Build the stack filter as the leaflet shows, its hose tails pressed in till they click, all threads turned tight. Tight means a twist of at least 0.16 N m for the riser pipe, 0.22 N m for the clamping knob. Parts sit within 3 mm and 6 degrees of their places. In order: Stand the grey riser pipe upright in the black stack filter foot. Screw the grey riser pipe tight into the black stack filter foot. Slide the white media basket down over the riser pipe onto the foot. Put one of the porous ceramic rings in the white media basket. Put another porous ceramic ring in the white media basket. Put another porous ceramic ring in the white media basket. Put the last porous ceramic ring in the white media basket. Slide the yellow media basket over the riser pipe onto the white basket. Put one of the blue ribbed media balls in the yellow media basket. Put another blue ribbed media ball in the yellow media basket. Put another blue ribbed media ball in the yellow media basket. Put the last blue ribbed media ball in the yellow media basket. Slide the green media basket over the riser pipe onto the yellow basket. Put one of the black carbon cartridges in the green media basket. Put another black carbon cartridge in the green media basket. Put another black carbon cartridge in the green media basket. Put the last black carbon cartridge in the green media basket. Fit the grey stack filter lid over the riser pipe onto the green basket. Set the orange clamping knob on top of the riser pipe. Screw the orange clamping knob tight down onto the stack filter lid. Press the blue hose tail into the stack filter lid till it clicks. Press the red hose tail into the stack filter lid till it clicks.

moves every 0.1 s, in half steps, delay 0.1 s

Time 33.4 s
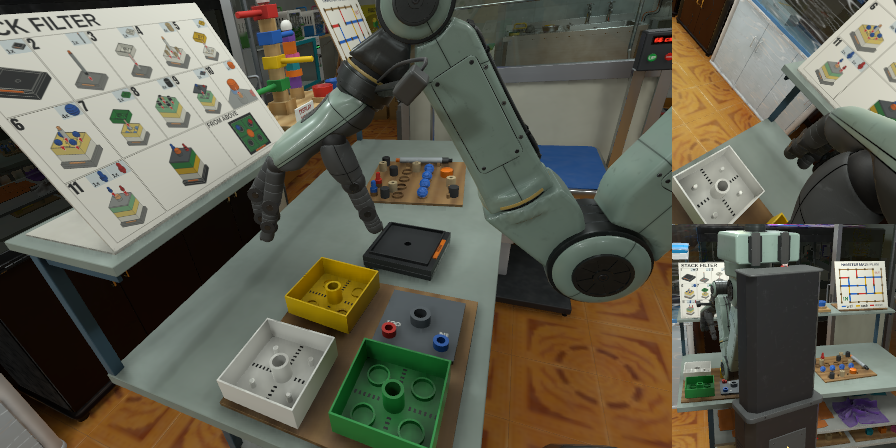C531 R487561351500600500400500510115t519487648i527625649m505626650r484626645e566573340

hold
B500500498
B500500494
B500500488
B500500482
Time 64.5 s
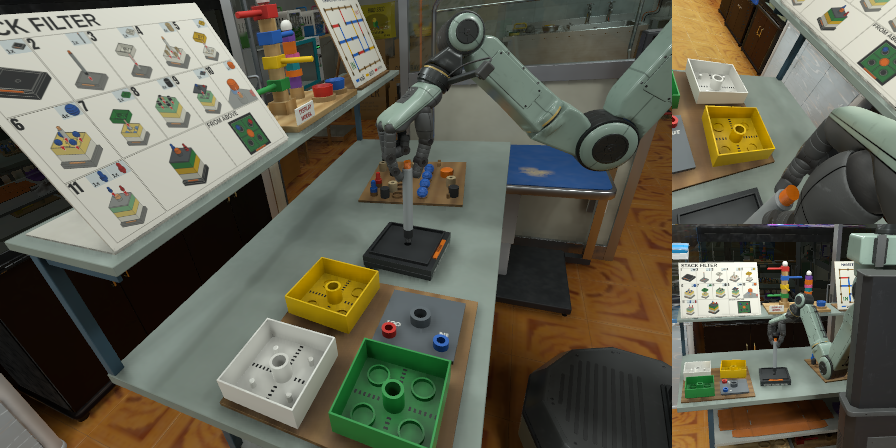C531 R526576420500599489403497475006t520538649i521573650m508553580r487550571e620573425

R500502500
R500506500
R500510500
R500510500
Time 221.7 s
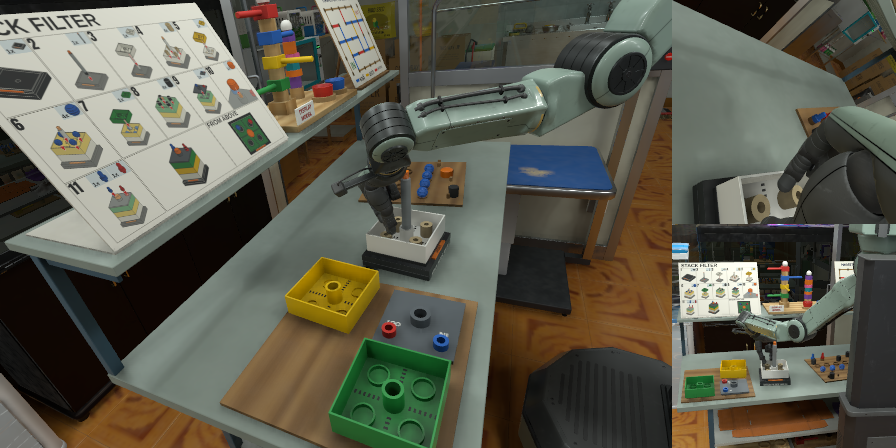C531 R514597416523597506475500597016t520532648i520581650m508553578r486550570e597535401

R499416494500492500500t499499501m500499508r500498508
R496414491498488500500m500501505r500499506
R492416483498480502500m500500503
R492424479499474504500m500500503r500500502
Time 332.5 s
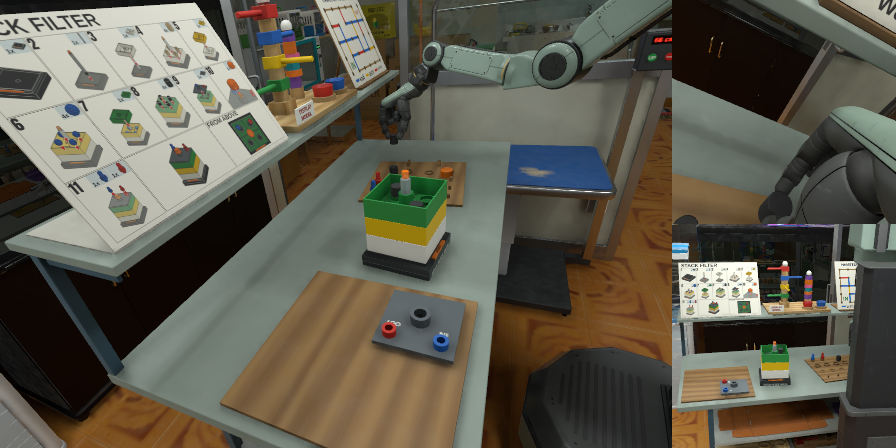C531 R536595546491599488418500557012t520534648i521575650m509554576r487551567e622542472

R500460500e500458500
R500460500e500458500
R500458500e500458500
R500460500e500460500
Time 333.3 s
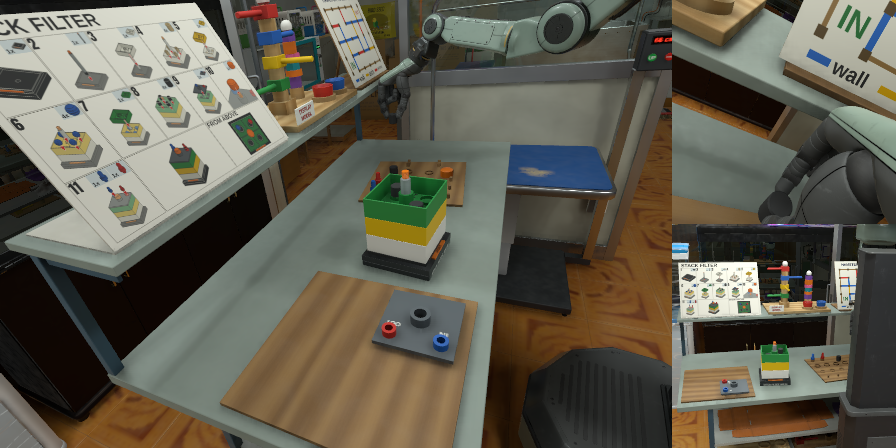C531 R536579546492599488418500557012t520534648i521575650m509554576r487551567e622524473

hold
hold
hold
R499496486502492500500
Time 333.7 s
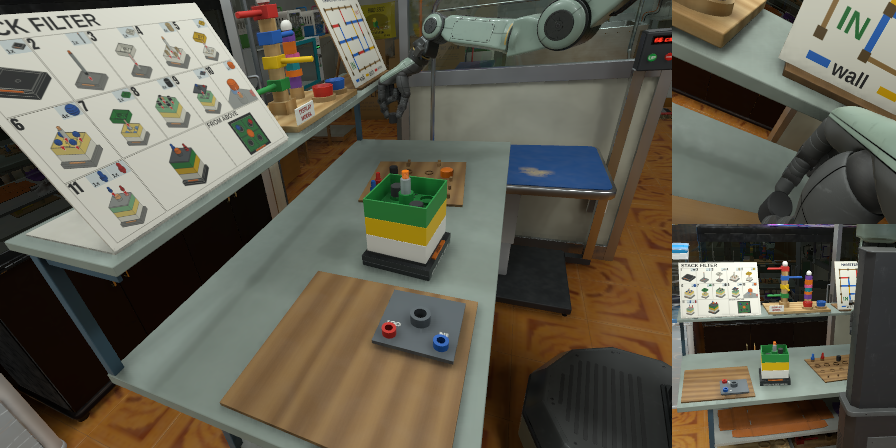C531 R536579546492599488418500557012t520534648i521575650m509554576r487551567e622524472

R496494470502484500500
R493496455502476498500
R490494443502470498500
R489494437500466500500t502508499i501494499r500501500
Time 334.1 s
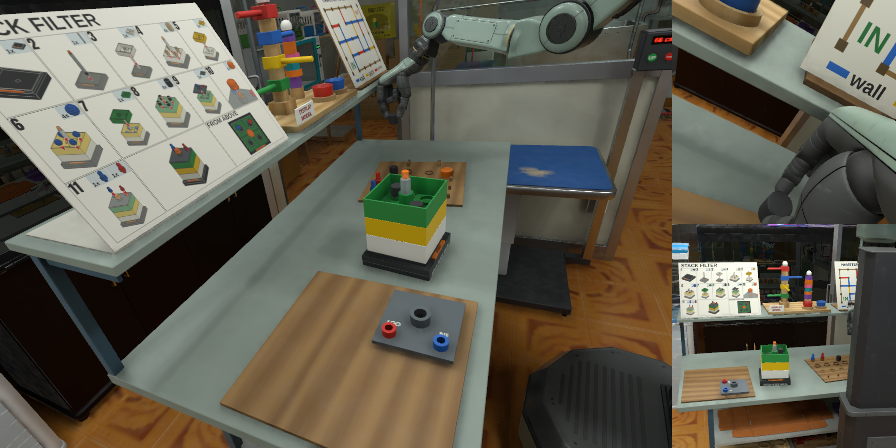C531 R535578540494599488412500548012t520534648i521575650m509554576r487551567e623526470

R489492435500464500500
R490492433502464500500
R490494433502464498500
R490494433500464498500
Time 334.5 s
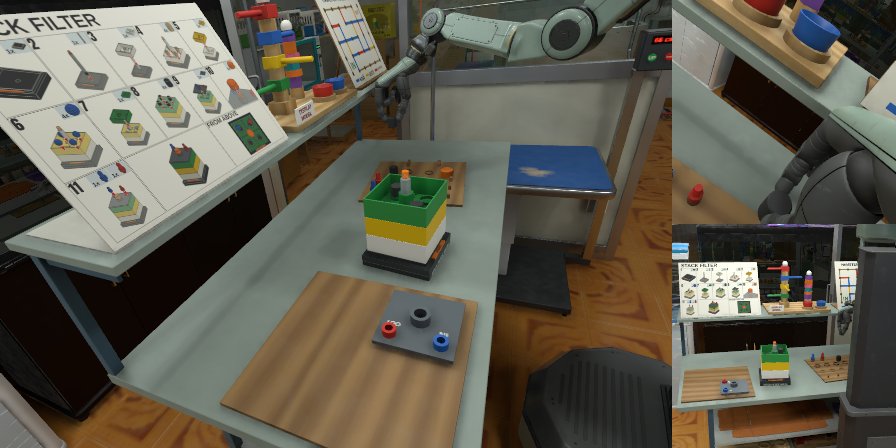C531 R533577524498599489402500520011t521535649i521576651m509554576r487552567e622529465

R488492433500464500500
R489492435500464500500
R488492433500464500500
R491492435500464500500
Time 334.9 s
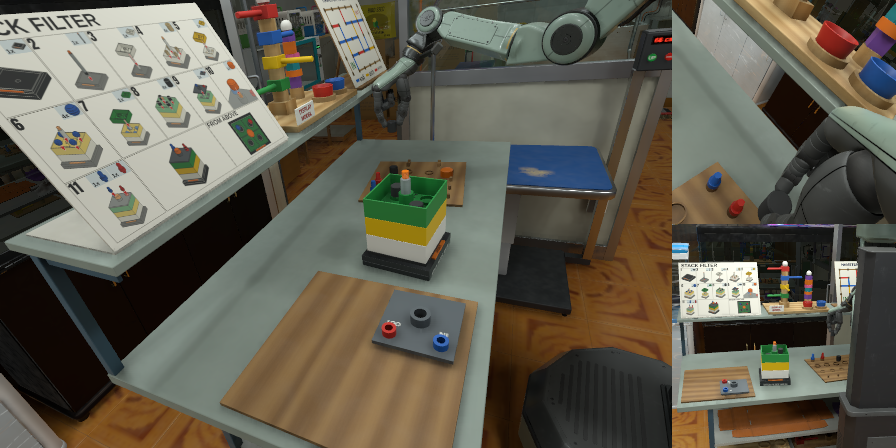C531 R530576511501600490400500496011t521535649i521576651m509554576r487552567e621530463

R490494433500464500500
R488494433502466500500
R488494433502466500500
R491492435500464500500
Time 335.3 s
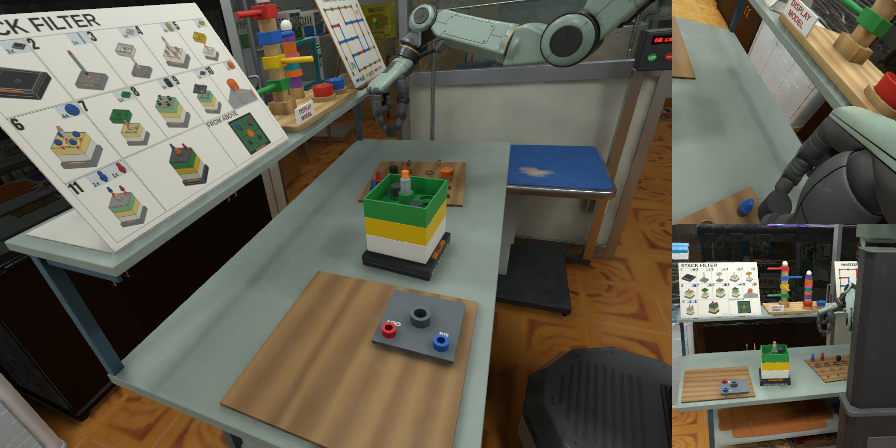C531 R528574497503600492405500470011t521535649i521576651m509554576r487552567e618530459

R491492435500464500500
R491494435500464500500
R490494433500464502500
R488492433500466502500t500506498i501492497
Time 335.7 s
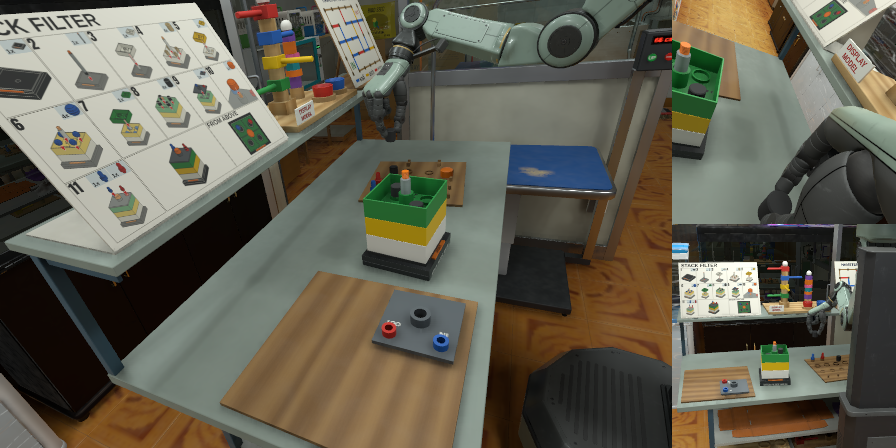C531 R526573482505600495417501445011t521535649i521576651m509554576r487552567e614529456

R491492435500466500500
R491492435500464500500
R490494433500464502500
R491494435500466502500
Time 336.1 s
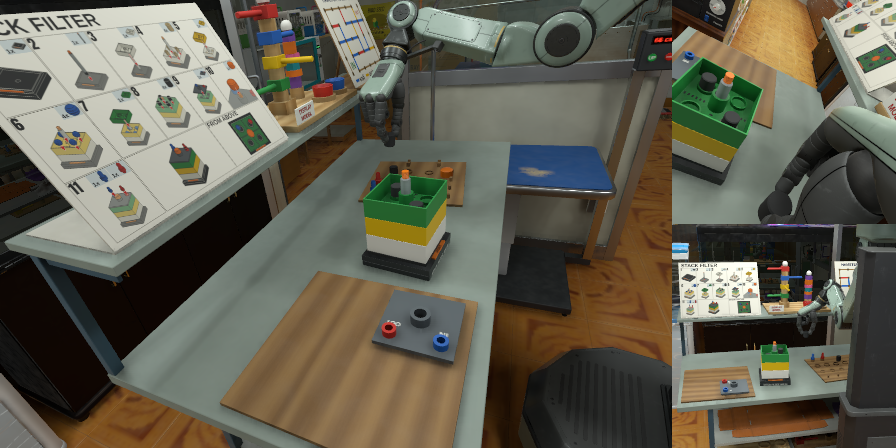C531 R523571468505600497434501424012t520534648i521575650m509554576r487552567e609528452

R491494435500464502500
R490492433500464502500
R490492433500464500500i501494499
R491494435500466500500
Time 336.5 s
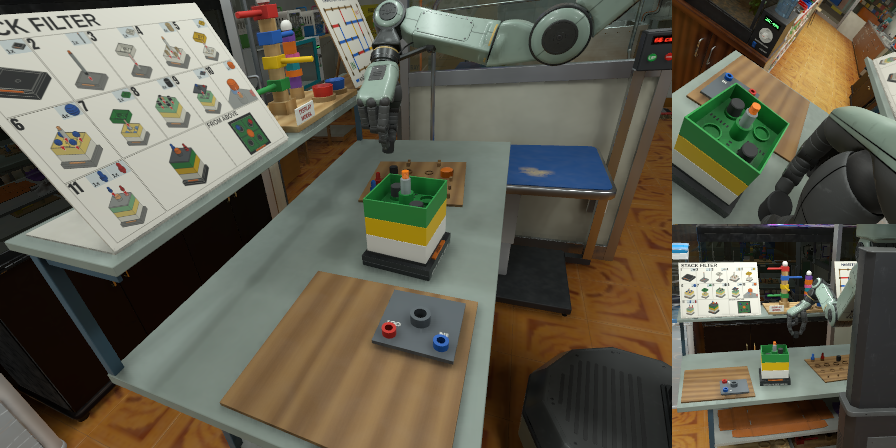C531 R521570451504600499460501408012t520534648i521575650m509554576r487552567e602525445

R491494435500466502500
R493494434498464502500
R491492435498464502500
R489492435500466502500
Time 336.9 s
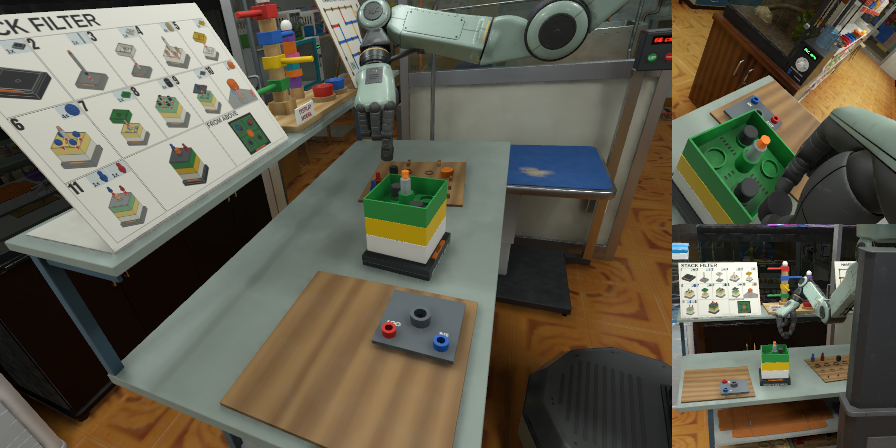C531 R518568437502600500487500401012t520534648i521576650m509554576r487552567e596521439

R491494435500466500500
R491498435498466502500
R492508440498468502500
R494528452500474500500
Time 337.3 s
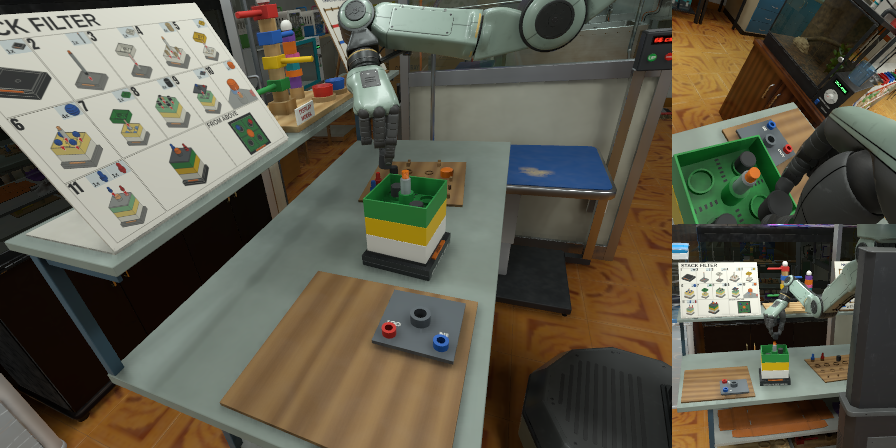C531 R516567424501600500510500400012t520534648i521576650m509554576r487552567e591517434

R495546466500480500500
R498556480498488502500
R498558492
R500544498
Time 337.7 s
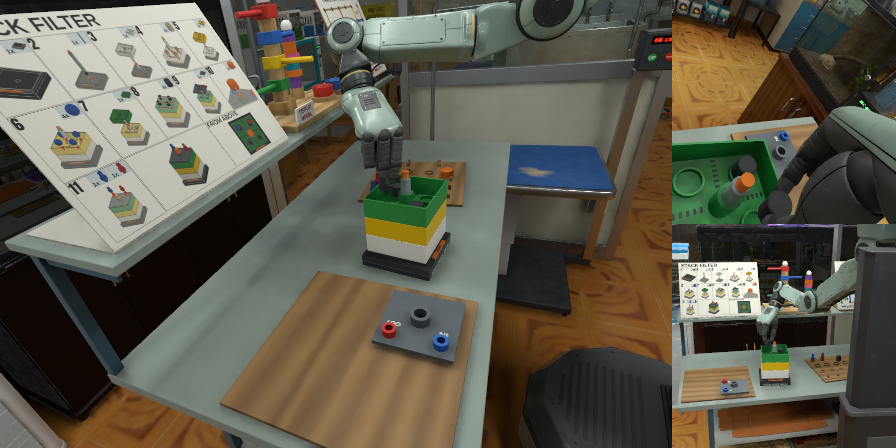C531 R515576416501600500525500403012t520534648i521576650m509554576r487552567e586512430

R500528500
R500514500
hold
R500500500
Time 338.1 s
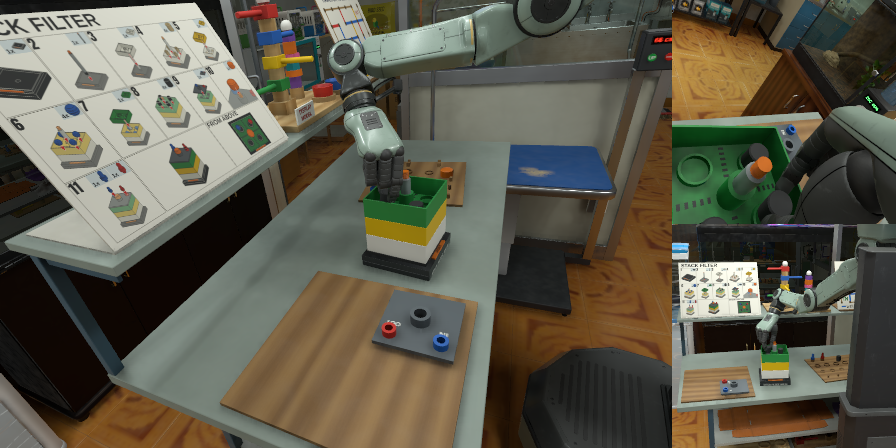C531 R515584416500600500525500403012t520534648i521576650m509554576r487552567e585511430

hold
hold
R498506500
R498512500
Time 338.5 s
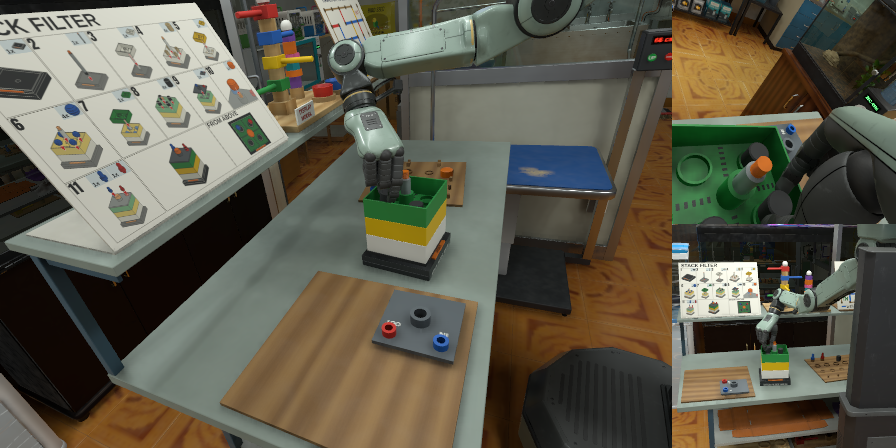C531 R515584416500600500525500403012t520534648i521576650m509554576r487552567e585511430

R500512500
R500508500
R500506500
hold
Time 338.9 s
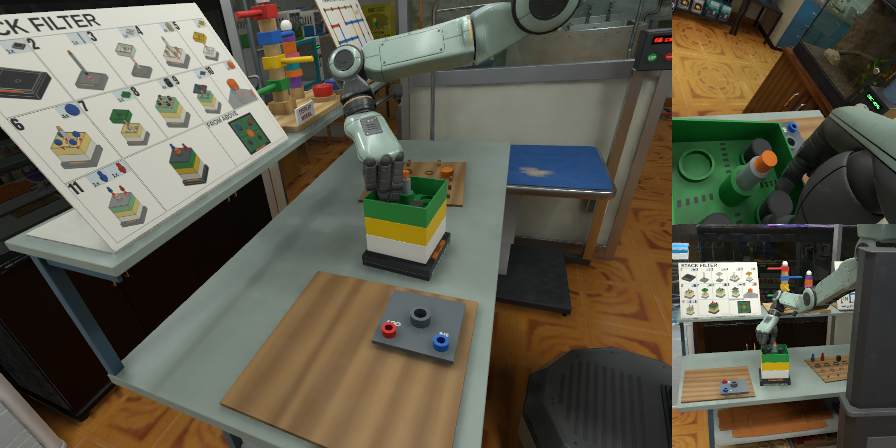C531 R515586416500600500525500403012t520534648i521576650m509554576r487552567e584509430

hold
hold
Rt501503499i500496499
Rt501500500i500499500
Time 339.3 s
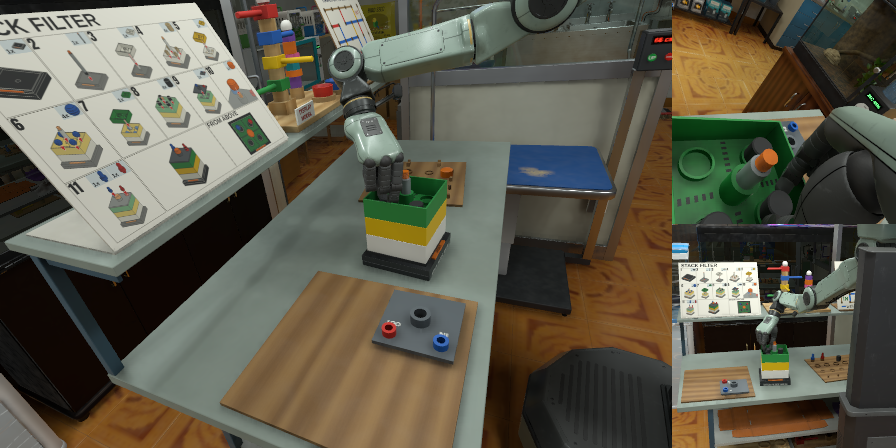C531 R515586416500600500525500403012t520534648i521576650m509554576r487552567e584509430

Rt500499500i500501500
Ri500501500
Rt500499500i500501500
Rt500499500i500501500
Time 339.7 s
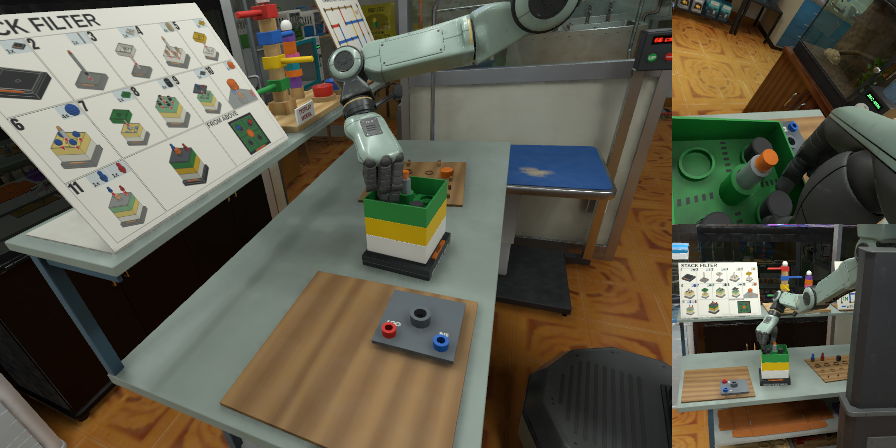C531 R515586416500600500525500403014t520533648i521578650m509554576r487552567e584509430

Rt500498500i500502500
hold
Ri499503500m500499506r500498505
Rm500499507r500499506
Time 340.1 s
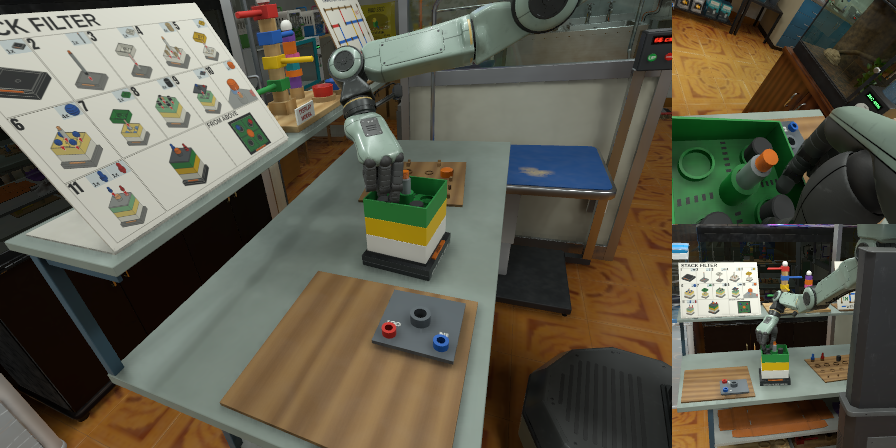C531 R515586416500600500525500403017t520531648i521579650m509554576r487552567e584509430

R502496502m499500507r500499506
R502492502r500499505
R502482500m500500503r500498505
R502468500t499500501m500500503
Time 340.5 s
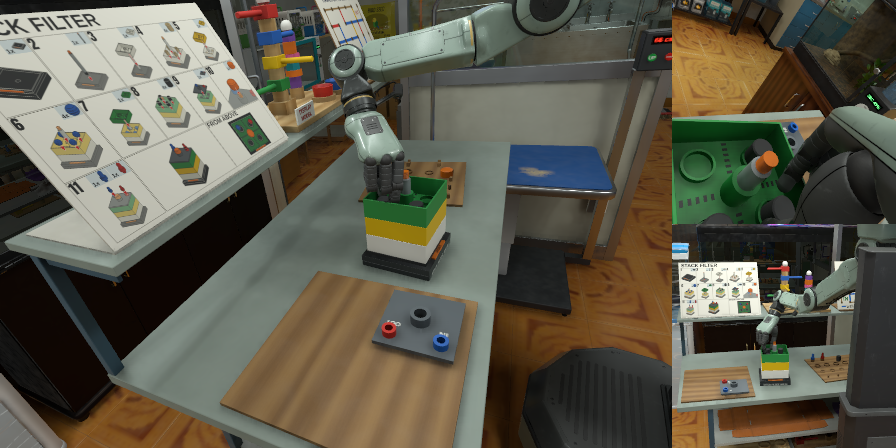C531 R515586416500600500525500403017t520531648i520582650m508553584r487550574e585510430

R503452504500502500500r500499503
R502434512500506498500m500500503
R503436524500512498500t500498500i500502500
R505454536502518498500m500500502r500500501
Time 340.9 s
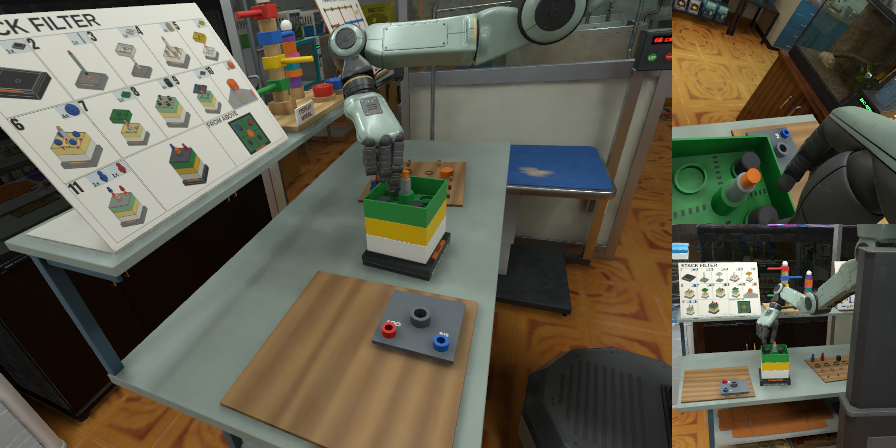C531 R515575417500600500523500403018t519531649i520582650m508553587r487548579e588514430

R508478547502526498500m500500502
R507498556500532498500
R510514559499534496500m500499501
R509518562499534496500
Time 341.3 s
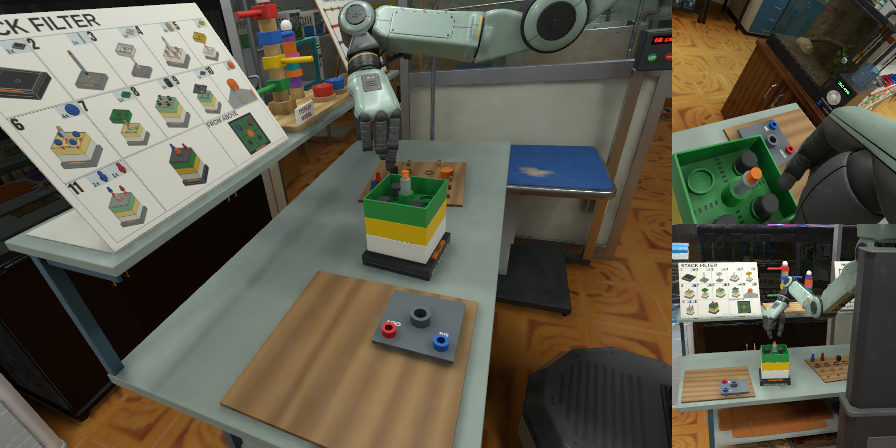C531 R517569427501600501505501400020t519529649i520584650m508553589r487548580e593519435

R509522562500534498500
R509522562500534500500
R511522561500534498500
R511520561500534498500
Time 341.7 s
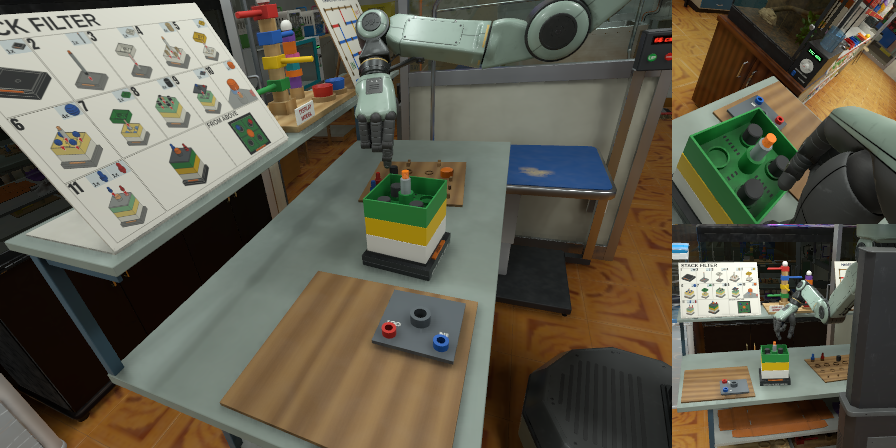C531 R519574440503600499479500402020t519529649i520584650m508552590r487548580e599523441

R511522561500534498500
R509522562500534498500
R509522562500534498500
R509520562502534500500
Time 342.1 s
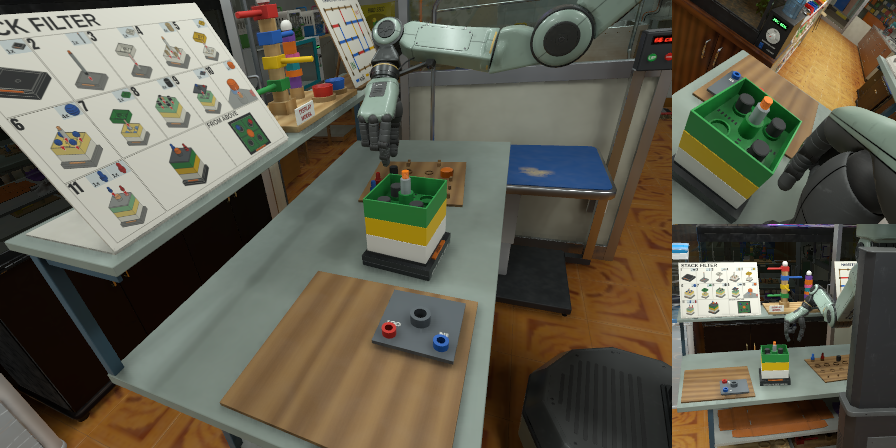C531 R522579455505600497451500413020t519529649i520584650m508552590r487548580e607528448

R511520561502534500500
R511522561500534498500
R509522562498534498500
R509522562500534500500
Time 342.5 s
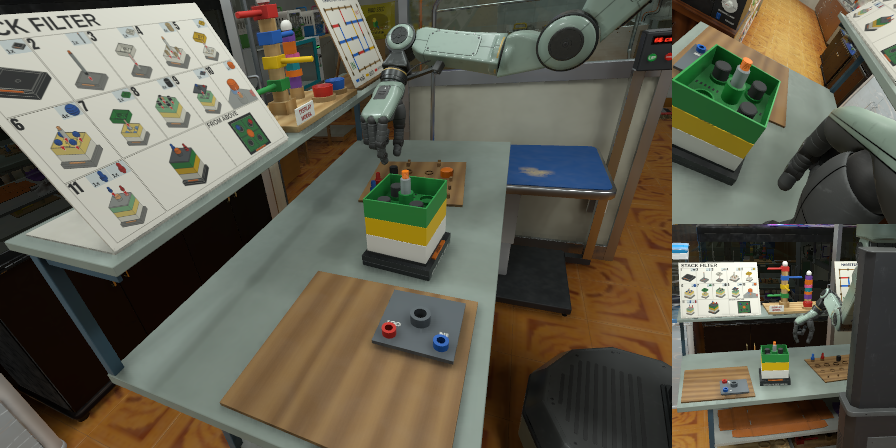C531 R524584469505600495430500428020t519529649i520584650m508552590r487548580e612530452

R511522561500534500500
R510520559500534500500
R511520561500534500500
R511520561500534498500
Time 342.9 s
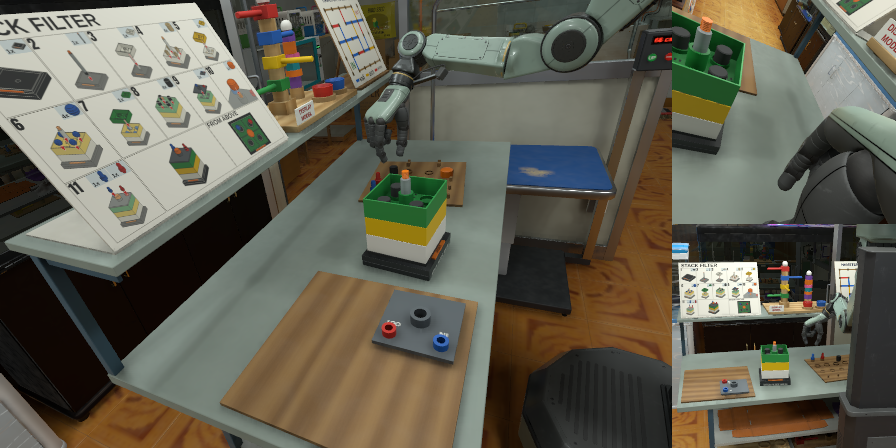C531 R526588480504600493416500446020t519529649i520584650m508552590r487548580e616531454

R509522562498534498500
R509522562500534500500
R511520561500534500500
R510520559500534500500
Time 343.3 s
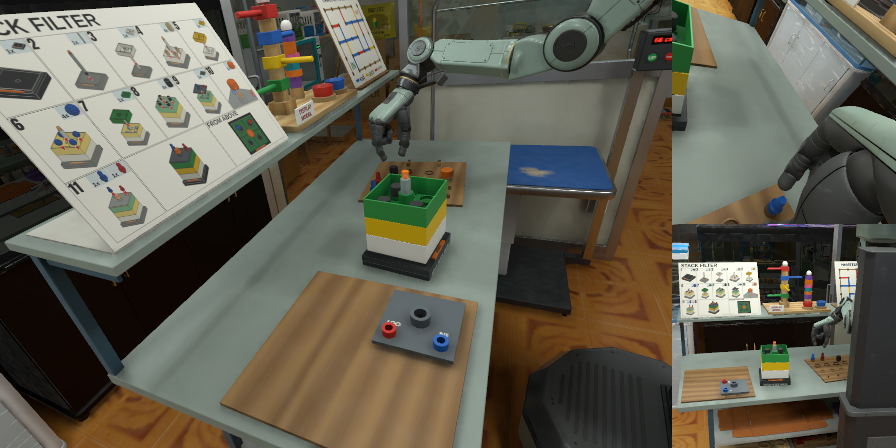C531 R528593494503600491405501470020t519529649i520584650m508552590r487548580e619532457

R511520561500534500500
R511522561500534500500
R509522562498534500500
R509520562498534502500
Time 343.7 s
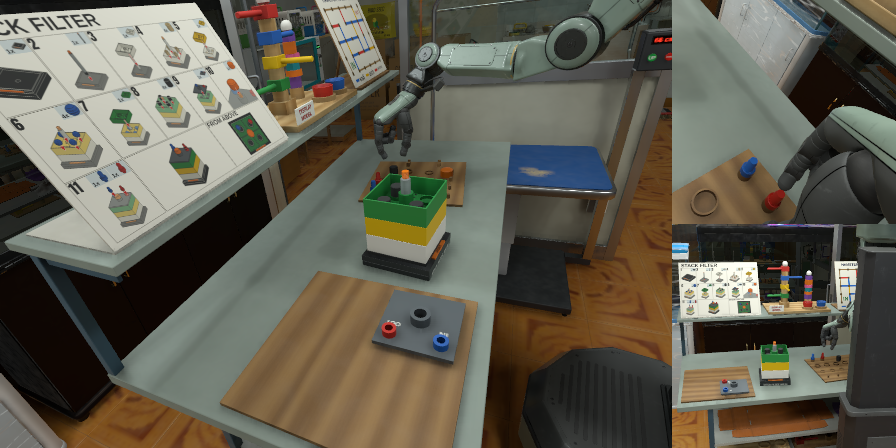C531 R531598509501599488400501499020t519529649i520584650m508552590r487548580e622531462

R511520561500534502500
R513522561500534500500
R509520555500532500500
R508518549500528500500
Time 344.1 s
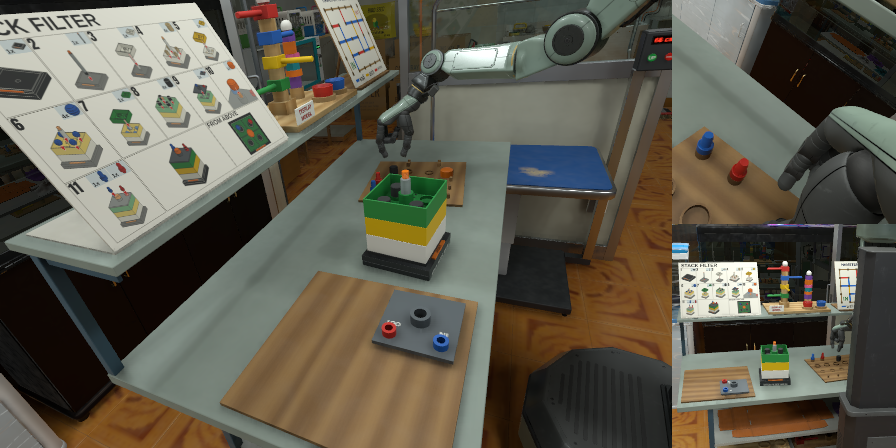C531 R533602521497599487402500521020t519529649i520584650m508552590r487548580e623530465

R506512538500520500500
R503508524500514500500
R502504512502508500500
R501500504
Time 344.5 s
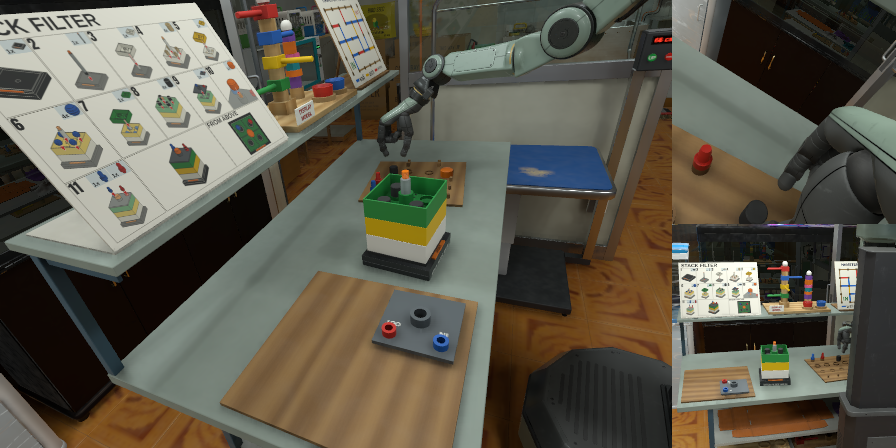C531 R534605529495599486407501537020t519529649i520584650m508552590r487548580e622527468

hold
hold
hold
R496516491t500501500i500499500
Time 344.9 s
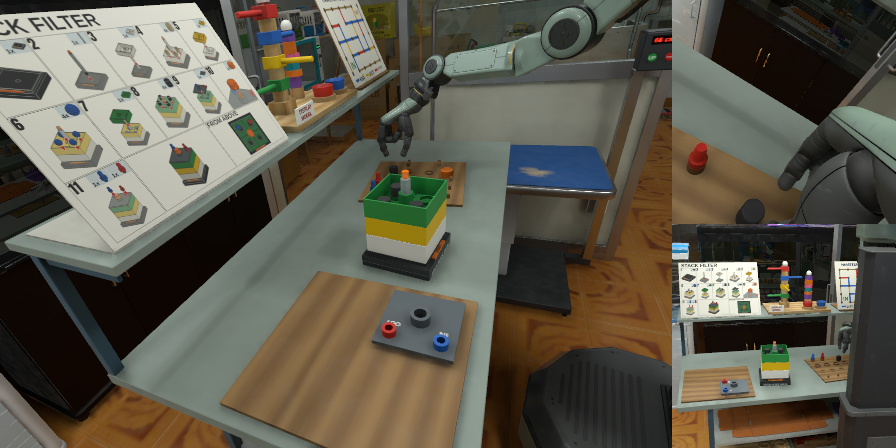C531 R534605530495599488408500538020t519529649i520584650m508552590r487548580e622528467

R492530483
R491536486
R492536489
R497532495
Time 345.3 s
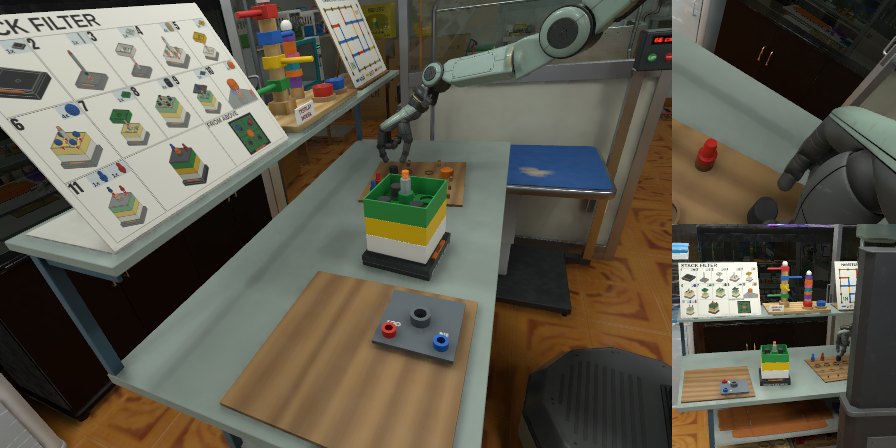C531 R533610527495599487408500538019t519530649i520583650m508552590r487548580e621527467

R500526498
R500512502
hold
hold
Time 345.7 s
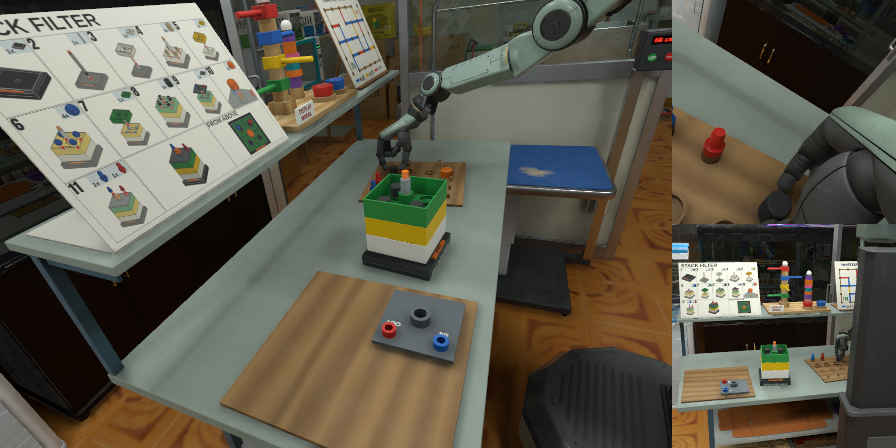C531 R533616527495599487408500538019t519530649i520583650m508552590r487548580e618523470

Rt500502500i500497500
Rt500506500i500494500
Ri500494500
Rt500505500i501494500
Rt500501499i500498499
